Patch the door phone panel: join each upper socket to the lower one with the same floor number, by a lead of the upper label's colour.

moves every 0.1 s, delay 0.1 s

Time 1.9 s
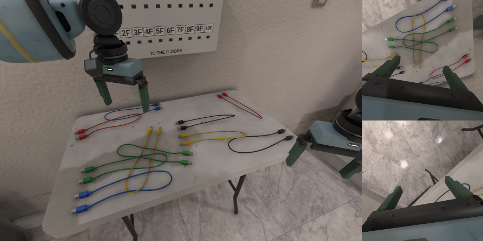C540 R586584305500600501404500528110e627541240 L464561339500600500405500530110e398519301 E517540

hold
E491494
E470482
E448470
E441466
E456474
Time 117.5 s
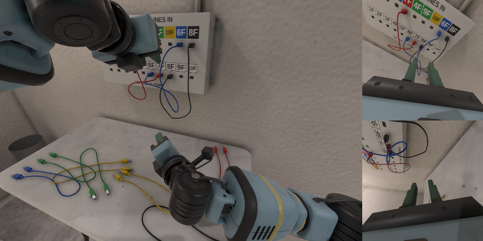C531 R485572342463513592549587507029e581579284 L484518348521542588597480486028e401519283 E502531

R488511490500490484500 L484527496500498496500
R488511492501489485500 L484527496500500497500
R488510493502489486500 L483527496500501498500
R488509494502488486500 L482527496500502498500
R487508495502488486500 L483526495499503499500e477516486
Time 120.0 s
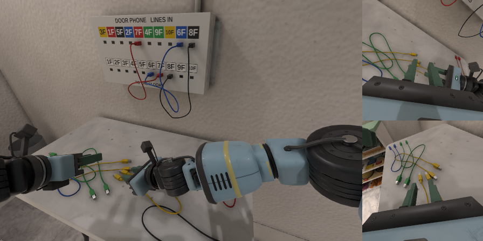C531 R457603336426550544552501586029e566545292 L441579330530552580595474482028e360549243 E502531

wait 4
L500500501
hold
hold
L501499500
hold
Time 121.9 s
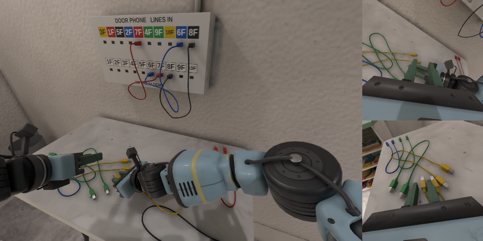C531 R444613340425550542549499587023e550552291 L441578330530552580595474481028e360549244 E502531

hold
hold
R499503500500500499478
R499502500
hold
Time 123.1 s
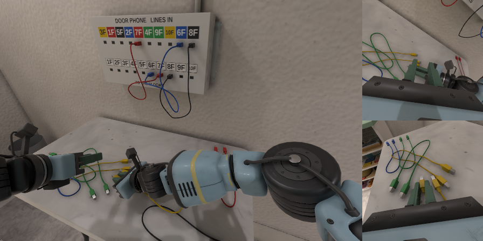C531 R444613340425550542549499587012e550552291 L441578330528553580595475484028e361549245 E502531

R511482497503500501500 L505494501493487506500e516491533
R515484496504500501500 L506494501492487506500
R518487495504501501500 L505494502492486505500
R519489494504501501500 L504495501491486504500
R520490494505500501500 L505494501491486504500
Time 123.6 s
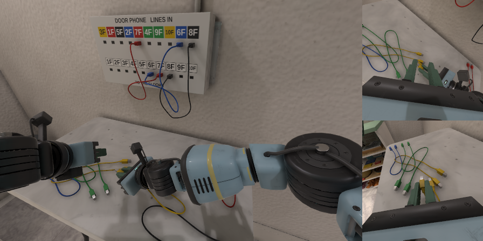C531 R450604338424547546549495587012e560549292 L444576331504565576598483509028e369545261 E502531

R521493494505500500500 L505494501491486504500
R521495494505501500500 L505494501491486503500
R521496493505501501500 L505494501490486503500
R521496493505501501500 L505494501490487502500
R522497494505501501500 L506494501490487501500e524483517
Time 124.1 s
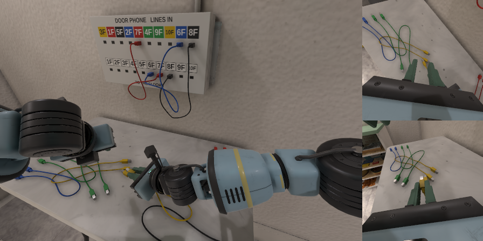C531 R460600335425542550550488586012e574551291 L446573331483575564594493534028e383540276 E502531

R520498494505501501500 L505495501490487501500e521479514
R517498495504501501500 L504495501492489500500e519480509
R514499496503501500500 L503496501494491500500e513482505
R507500498502500500500 L501498501496495500500e506490502
R502499499
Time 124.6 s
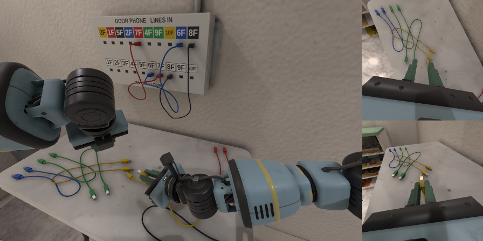C531 R472599332425536555553481583012e585555289 L449570332468584543582503557028e393530282 E502531

L500500500
hold
hold
B495501494
B483504481
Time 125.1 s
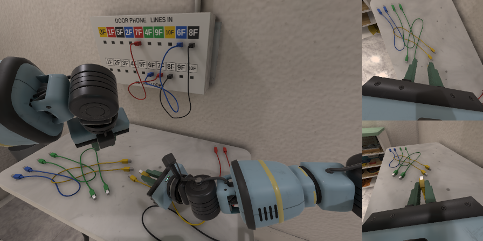C531 R473599332425536555552481583012e586556289 L449569332467585541582504558028e394530283 E502531

B467508464
B455512451
B448514444
B447514442
B452513447
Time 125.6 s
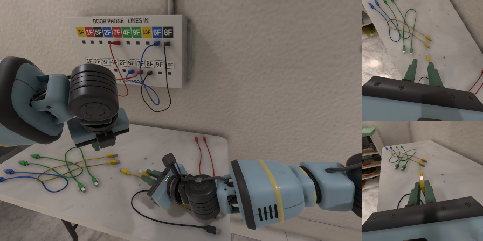C531 R472599332425536555552481583012e586556289 L449569332467585541582504557028e394530283 E502531

B461511457
B474507472
B490502488
hold
hold
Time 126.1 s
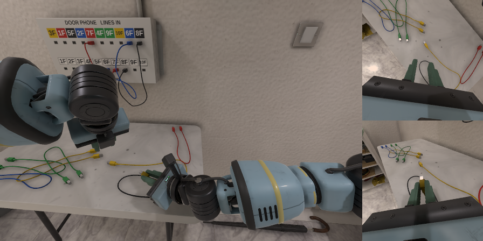C531 R473599332425535556552481583012e587556290 L449569332467585541582503557028e395530284 E502531

hold
hold
hold
hold
L497505511501496501500e505496502
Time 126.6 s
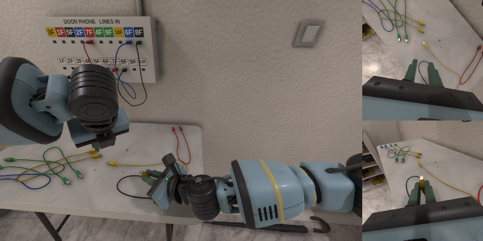C531 R473599332425536555552481583012e586556289 L449569332467585541582504557028e394530283 E502531

R501500500 L494509521502491502500e511493505
R508499500499501499500 L492514529503487503500e516499509
R515498499498501498500 L490518533505485504500e519507512
R518498499497501498500 L488523533505484505500e519511512
R518498501497502498500 L487524530505484505500
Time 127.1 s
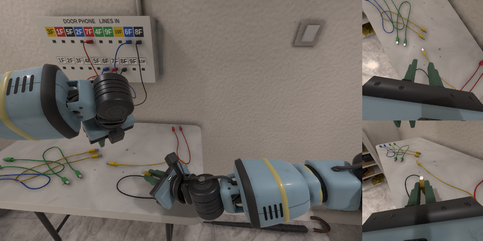C531 R476598331426537556553481583012e589553288 L445575344457582538570504571028e401529286 E502531

R517500504496503498500 L487526526505484506500
R514501507496504499500 L486528523505485506500
R510500512495504499500 L487527520505485507500
R508499515495503500500 L488525517505485507500
R510497515495503501500 L488523513505486508500
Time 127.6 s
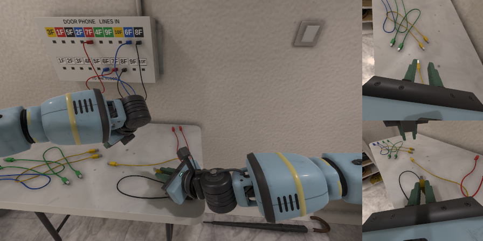C531 R484598334430544557557486581012e593548287 L438590358438573529545503589028e413538293 E502531

R513497513495503501500 L488522510504486509500
R514496512495502501500 L490520508504486510500
R513496511495502501500 L491517506504487510500
R512496510496502501500 L492514504503490509500
R509497507497501501500 L494510503502492507500
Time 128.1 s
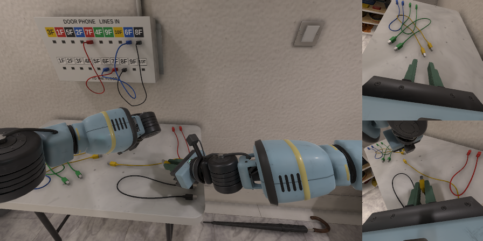C531 R490596342432548555561495579012e595541286 L432601364420558515520501598028e429549296 E502531

R506498504497500501500 L496507501502494505500
R504499503 L498505500501497504500
hold
hold
R500500500
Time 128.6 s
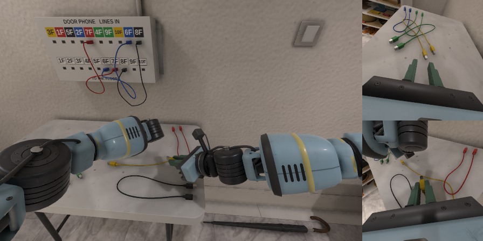C531 R494595344432549554562499579012e596538285 L430604364414551509510500599028e437555297 E502531

hold
L498500501
L491501502
L483503503
L474506504500499500500
L469509505
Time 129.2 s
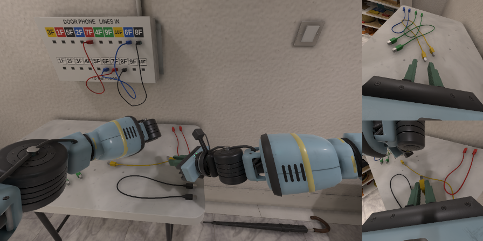C531 R494595344432549554562499579012e596538285 L426605365414551509511500599028e435555297 E502531

L469514506
L474517505
L482517503
L490514502
L496510501
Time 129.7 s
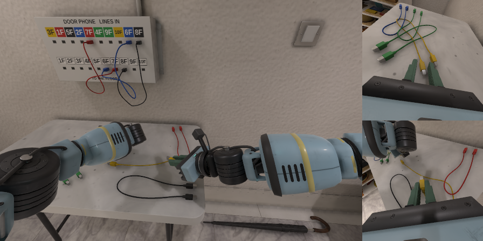C531 R494595344432549554562499579012e596538285 L412612368414551508510500600028e430560296 E502531

L499506500
hold
hold
hold
L499504500500500500500
L500501500
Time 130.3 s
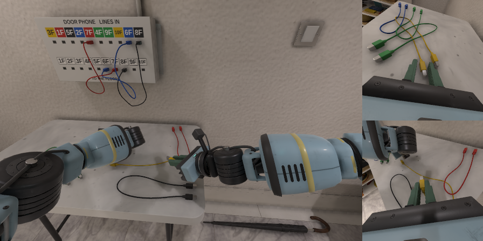C531 R494595344432549554562499579012e596538286 L411614368414550509510500600028e431561296 E502531

L501498500
L504489500e496488501
L510479499e498482503
L519473498
L525472497
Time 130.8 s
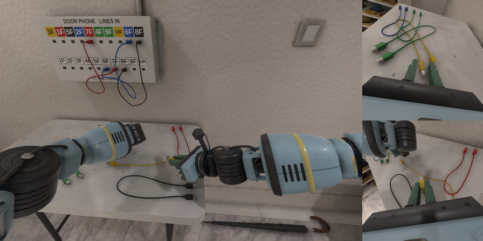C531 R494595344432549554562499579012e596538285 L413610368414550509510500600028e430557296 E502531

L525476498
L521482498
L515489498
L509494499
L505497500
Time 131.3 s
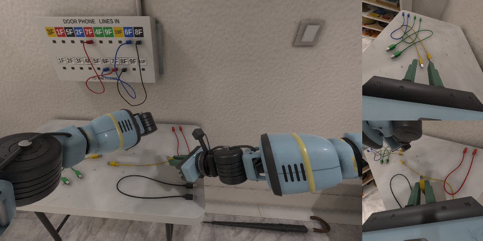C531 R494595344432549554562499579012e596538285 L424598366414550509510500600028e434551297 E502531

hold
hold
hold
R501500496500501500500 L510504497500504498500
R503501491499502500500 L521508493501508496500
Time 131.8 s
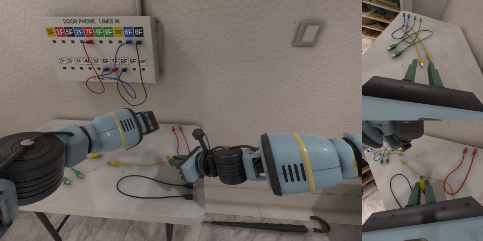C531 R494595344432549554562499579012e596538285 L426598366414550509510500600028e435551297 E502531

R506505490 L530510485501510495500
R509509493499501501500 L534511479499509496500
R509508496500500502500 L533508481e507497501
R508506499502499501500 L528504486499498500500e522494502
R506503500 L520500491499495501500e525495502
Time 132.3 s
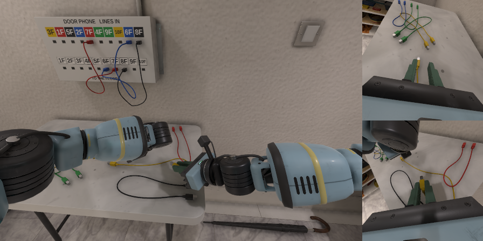C531 R497598340432548555563500578012e601542284 L443603358419556520523499597028e431549297 E502531

R503501500501499500500 L513500495499496501500e519498501
L506500498499498500500
hold
hold
hold
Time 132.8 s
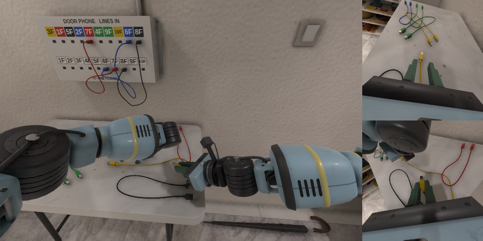C531 R499599340431547555562499578012e602544283 L447602356418555515519500598028e439547297 E502531

L490504501501500501500
L480509503501500503500
L474517503501500504500
L474522503501501503500
L481522502500501502500
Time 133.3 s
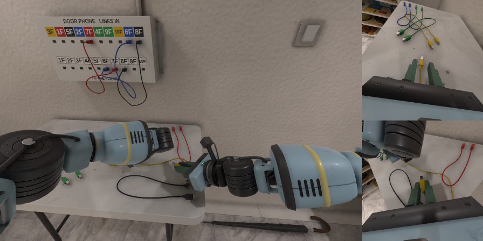C531 R499599340431547555562499578012e602544283 L439608357416551516519500598028e435550297 E502531

L490518501500500501500
L496512501
L499508501
L500504500
hold
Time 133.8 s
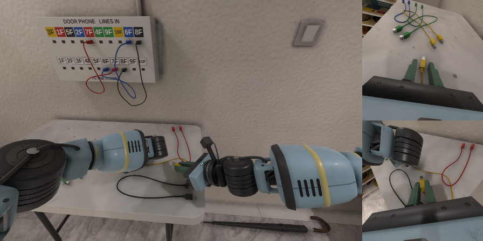C531 R498599340431547555562499578012e602544283 L435614358415550516519500598028e433555297 E502531

R500501501
hold
L500504500500500499472
L500503500
L500502500
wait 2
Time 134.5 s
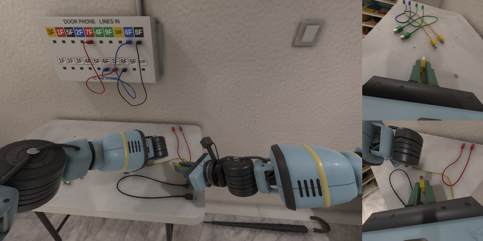C531 R499599340431547555562499578012e602544283 L435614357415550516518500598012e433555297 E502531

hold
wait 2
R500497500498502502500 L500490499502503498500
R499493499495505504500 L500477496505506496500e474474499
R498490497493507505500 L499467492508508493500e464464496
R498488496493507506500 L500466488509510491500e459466492
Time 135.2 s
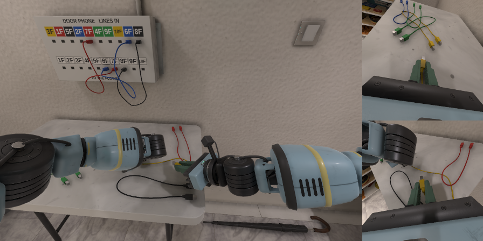C531 R499598340432547556564502577012e603543282 L435611356416551520522497598012e428550296 E502531

R499488496493508507500 L500466488509511490500
R499488497492509508500 L501467488509511490500
R499487497493508508500 L501468488509510489500
R499488497493508508500 L500469487509510488500
R498488497493508508500 L500470487508510488500
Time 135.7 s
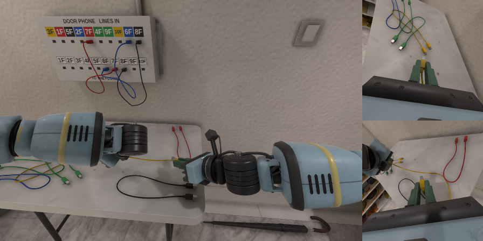C531 R498590338434546559573523564012e604544282 L435591350435560547539474588012e406534290 E502531

R498488497493508508500 L500470488508510488500
R499488497494509509500 L500470488507510487500e465488474
R499488497494509509500 L500470487506510487500e466490472
R498488496495508509500 L500470487505509487500e468495472
R498488496495508509500 L499471487505509486500e468497469
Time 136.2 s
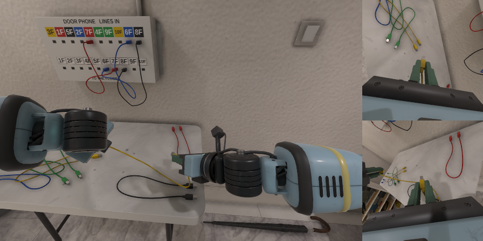C531 R497584336437544564577542548012e605547281 L435575343461565566546452575012e386528276 E502531

R499487497495508509500 L500470487504509485500
R499488497495509509500 L500469487503509485500
R498488497496509509500 L500469487502509485500
R498488497496508509500 L500470487501509485500
R498489497497506508500 L500474488501507487500
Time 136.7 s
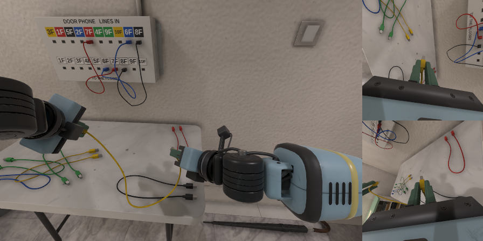C531 R496577334440539570575559530012e605552281 L435558335492567574541435564012e371528259 E502531

R499492498498505507500 L500480491500505489500e489508484
R500496499499503504500 L501489496500503494500e493507492
L500497499
hold
hold
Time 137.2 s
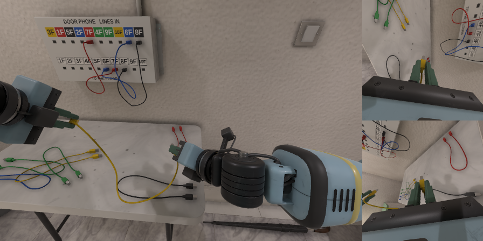C531 R496574333442536573570567523012e604554281 L435549331508566574535428560012e365530252 E502531

hold
hold
R499500500
hold
hold
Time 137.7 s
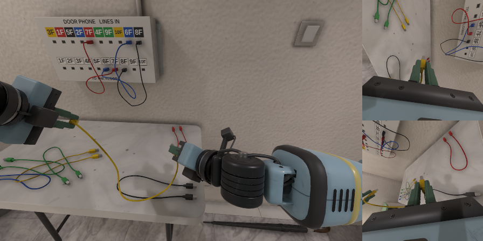C531 R496574333442536573570567523012e604554282 L435549331508566574535428560012e365530252 E502531

hold
B504502499
B514507497
B528515494
B539521491
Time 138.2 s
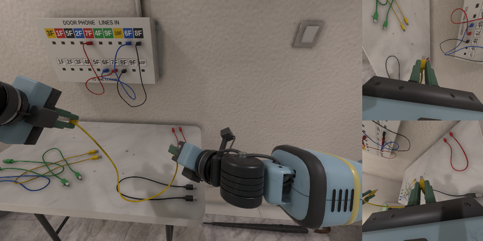C531 R495573334442535573570567523012e603555283 L435549331508566575536428560012e365531253 E502531

B546525490
B548525490
B543523490
B534518492
B521511495
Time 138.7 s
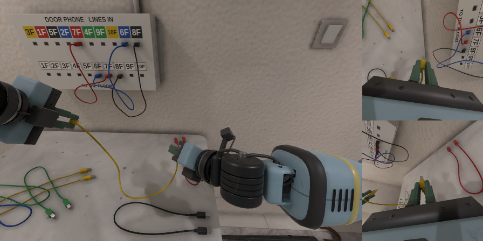C531 R496574333442536573570567523012e604554281 L435549331508566574535428560012e366530252 E502531

hold
hold
hold
hold
hold
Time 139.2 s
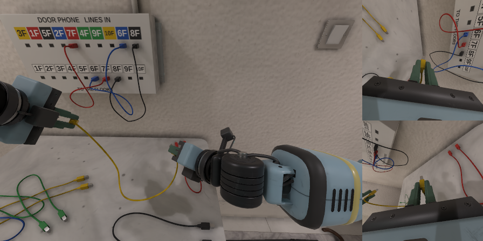C531 R495574333442536573570567523012e604555282 L435549331508566575536428560012e365531253 E502531

hold
hold
hold
hold
hold
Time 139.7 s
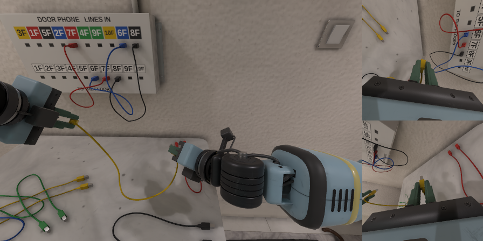C531 R496574333442536573570567523012e604555282 L435549331508566574535428560012e365530252 E502531

hold
hold
hold
hold
hold
R499492502499501504500 L502487502503501498500
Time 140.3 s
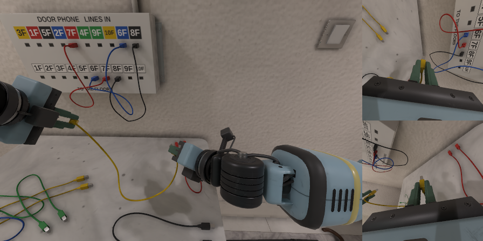C531 R496574333442536573570567523012e604554282 L435549331508566574535428560012e365530252 E502531

R498482504499503508500 L504473504507503495500
R497474507499505512500 L505461507510505492500
R495469509498506515500 L505455510511506491500
R494468510498506516500 L506453513512507491500
R494469512498506516500 L506454516513507490500e501494498
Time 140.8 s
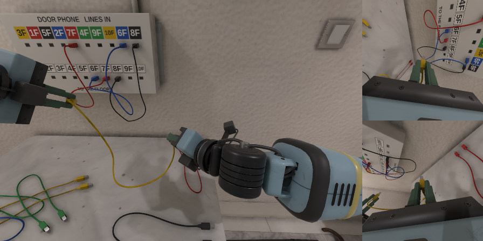C531 R494563336441528576559579517012e602556282 L437534334519555581531418548012e365530251 E502531

R493469514498506515500 L506455518512507490500
R491470515498506515500 L505456520512507490500
R488473513497506515500 L505459521512507490500
R486475510497506516500 L505459520513507490500
R484478505498506516500 L505459519513506490500
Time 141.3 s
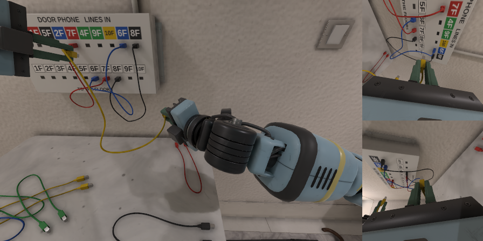C531 R489547343444515581535593507012e594558286 L441509345539530587519405524012e366528252 E502531

R483481502498506515500 L505460520512506490500
R479483502498506515500 L506463526511506490500e511494515
R477485507499506515500 L507473532510505491500
R476490521499504512500e467503505 L507493537506503494500
R477493535499502507500 L506515538502501497500
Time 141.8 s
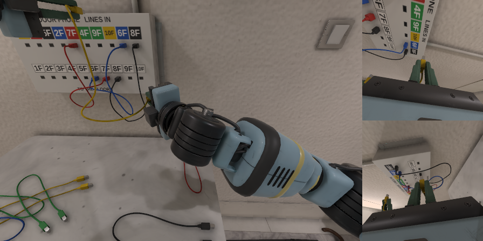C531 R479537346451503587507600501012e577564289 L444489358552503586503400502012e371526260 E502531

R480497542500501503500 L505533528
R483499543 L503542517
R485500537 L501539511
R488500530 L501531510
R493500520 L501520509
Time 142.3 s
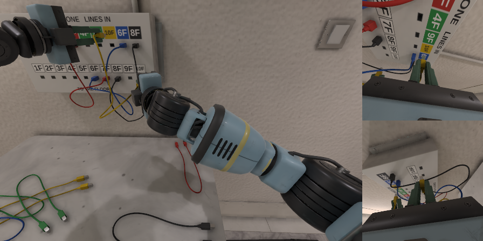C531 R468535367453500588500600500012e562560291 L446505372553500585500400500012e375533267 E502531

R496500512 L501512507
R498500506 L501505503
R500500502
hold
hold
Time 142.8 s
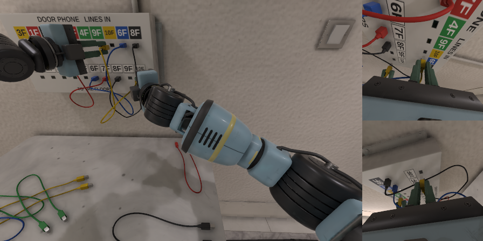C531 R466535373452500588500600500012e557558291 L447511374553500585500400500012e375536268 E502531

hold
hold
hold
hold
hold
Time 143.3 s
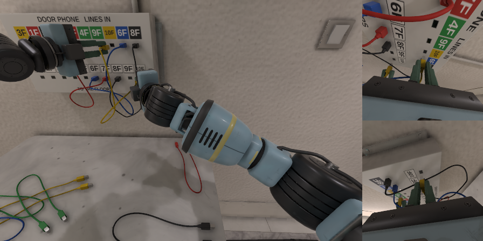C531 R466535373452500588500600500012e558558291 L447511374553500585500400501012e375536268 E502531

hold
hold
R500500504 L500499504500500501500
R500500508501500500500 L500497509501501501500e505493504
R500500509 L501498510e506491505
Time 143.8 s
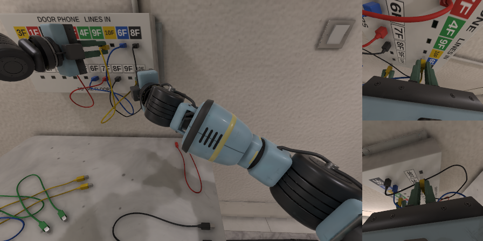C531 R466535373452500588500600500012e557558291 L447511375553500585500400501012e376535268 E502531

R500500509 L500499509e505497505
R500500507 L500500508e505498505
R500500506 L500499506e504498504
R500500505 L500500505
R500500505 L500500505
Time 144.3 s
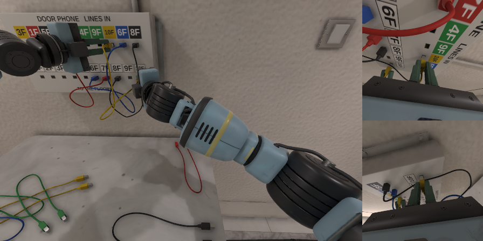C531 R466534378452499588500600501012e555557291 L447510379553500585501400500012e378533270 E502531

hold
hold
hold
hold
R501500503 L500500508
R501500504 L500500514
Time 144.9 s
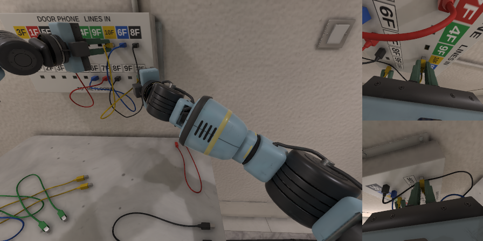C531 R466534379452499588500600501012e555557291 L447510381554500584501400500012e379533271 E502531

R500500505 L500500515
R500500507 L500500514
R500500509 L500500512500499500500
R501500512 L499500511
R501500514 L499500507
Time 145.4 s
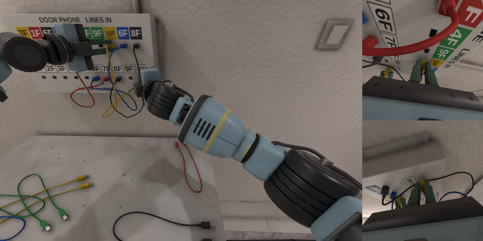C531 R466534381452500588500600500012e554556292 L447510384554501584501400500012e381533274 E502531

R501500515 L499500503
R501500514 L500500502
R502500512
R502500509
R502500505 L500500503
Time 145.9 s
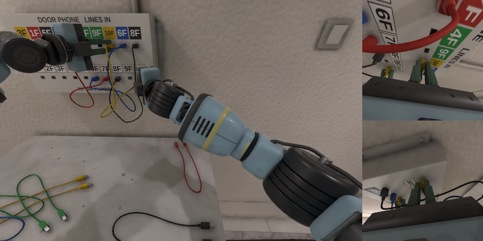C531 R465534382451500587500600501012e553555292 L447510384553501585501400500012e381533274 E502531

R502500504
hold
hold
hold
hold
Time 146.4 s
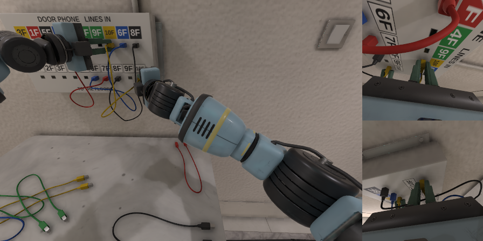C531 R466534382451499587500600501012e554556291 L447510383554501584501400500012e381533273 E502531

hold
R501500500 L499500500
R501500497 L499500498
L499500497
hold
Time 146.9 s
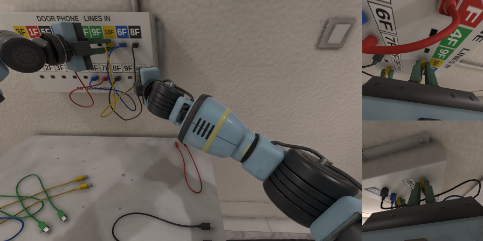C531 R466534381452499588500600501012e554556291 L447510383554501584501400500012e380533272 E502531

R502499497
hold
R502500497500501500516 L499500497500500500516
hold
R501499497
